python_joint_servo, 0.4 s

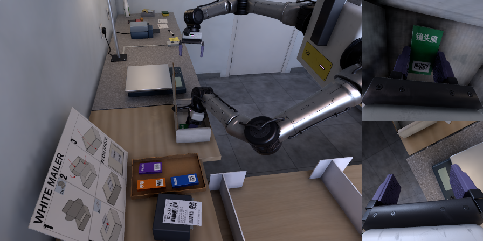R joints 87 55 -90 95 106 -69 -45, 558 -266 253, 6 42 -91, 99 -14 0, 94. L joints 55 15 -77 81 43 -82 69, 564 28 34, 26 2 -97, 8 -100 0, 44. Torso joints 487. Camera 615 823 741, -1 -76 -65, -100 1 0
right.servo_j([1.526, 0.965, -1.579, 1.665, 1.847, -1.208, -0.790])
right.gripper.move(0.094)
left.servo_j([0.967, 0.260, -1.339, 1.414, 0.744, -1.437, 1.196])
left.gripper.move(0.044)
torso.move(0.487)

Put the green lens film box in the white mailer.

left.servo_j([0.952, 0.253, -1.344, 1.388, 0.733, -1.411, 1.186])
left.gripper.move(0.056)
